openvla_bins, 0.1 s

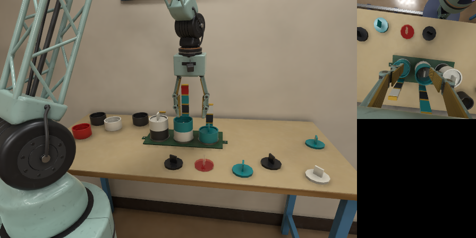R 54 -30 955, 3 91 41, -98 -5 19, 93. Base. Camera 1289, -3 -92 -39

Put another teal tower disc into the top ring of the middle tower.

140 135 116 128 129 128 77 128 128 128
